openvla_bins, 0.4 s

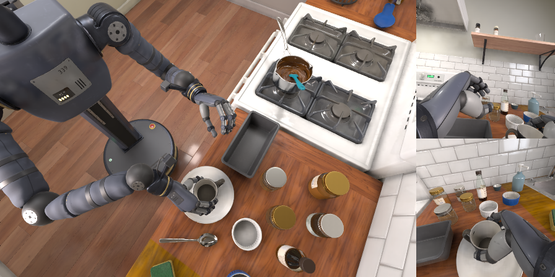R -4 170 652, 61 -4 79, 50 79 -36, 69, tips 15 6 124, 21 89 125, 4 90 125, -13 88 122, -27 84 111. L 33 -22 592, 24 97 -2, -72 19 67, 23, tips 15 -28 124, 21 -66 125, 4 -66 125, -13 -66 121, -28 -68 109. Camera 754, -2 -38 -93

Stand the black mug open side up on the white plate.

128 129 132 128 128 128 144 126 111 135 128 138 129 129 133 129 128 130 128 129 127 129 128 128 128 128 128 128 62 128 128 128 128 128 128 128 128 128 128 128 128 128 128 128
